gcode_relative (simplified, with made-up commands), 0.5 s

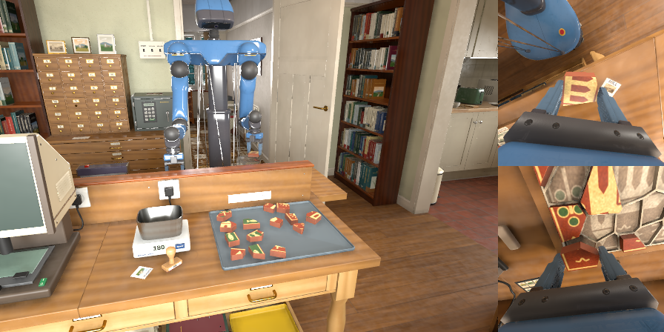R 616 -163 68, 17 4 -98, -23 97 0, 65. L 267 251 97, 0 0 -100, 39 92 0, 63. Base. Camera 2045 204 642, -94 1 -34, 1 100 0

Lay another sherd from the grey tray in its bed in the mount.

T1 G91 G1 X0.5 Y-0.3 Z-22.8 A0.0 B0.0 C0.0 S54.8
T2 G91 G1 X0.0 Y0.0 Z0.0 A0.0 B0.0 C0.0 S53.6
